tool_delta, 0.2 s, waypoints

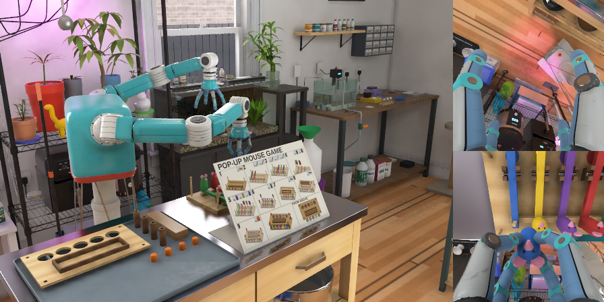R 45 554 1758, -1 100 0, -100 -1 7, 24, tips 0 -18 123, 19 0 124, 0 19 123, -18 0 124. L -86 399 2070, 0 100 0, 35 0 -94, 126, tips 0 73 123, 73 0 123, 0 -73 123, -73 0 123. Base. Camera 1625, -1 29 96, 100 2 0

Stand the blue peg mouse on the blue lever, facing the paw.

R472482542501500500486t500514492i478499489m500481490r521500489 L499500500500500500500 B500500499
